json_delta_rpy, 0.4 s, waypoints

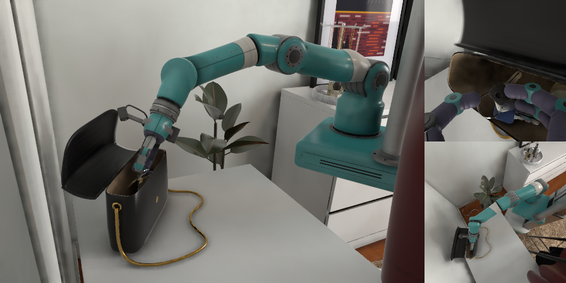R 362 617 127, -4 65 -76, 59 -60 -54, 29, tips 0 -22 109, 10 16 108, -10 27 110. Camera -84 1029 449, 51 -77 -39, -83 -56 3

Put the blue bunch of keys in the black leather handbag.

{"arm": {"position": {"x": -4.7, "y": 11.0, "z": -21.0}, "rotation": {"roll": -1.6, "pitch": -3.9, "yaw": -0.8}, "grip": 0.12, "thumb": {"thumb_x": 0.0, "thumb_y": 5.8, "thumb_z": -2.6}, "middle": {"middle_x": 0.0, "middle_y": -11.2, "middle_z": -4.1}}}
